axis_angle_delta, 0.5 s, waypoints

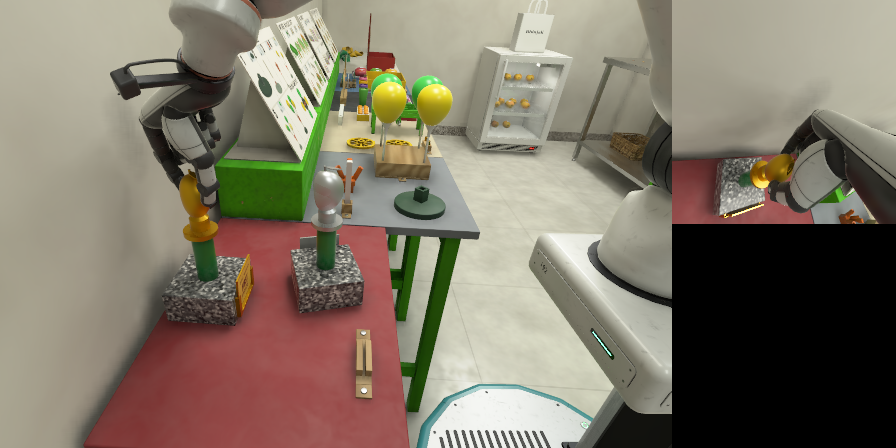R 759 -94 233, -8 -9 -99, 76 -65 -1, 28, tips 21 32 176, 21 99 178, 9 64 90, -14 60 79, -31 59 72. Base. Camera 553 452 506, -3 -85 -52, -100 1 4

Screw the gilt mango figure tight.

position: 0.0 -0.1 -0.2; rotation: -0.04 0.03 -1.00 26.0; gripper: 1.3; thumb: 0.1 1.8 -0.4; index: 0.2 -1.8 -0.4; middle: 0.0 0.0 0.0; ring: 0.0 0.0 0.0; little: 0.1 0.0 0.0
base: 0.0 0.0 0.0
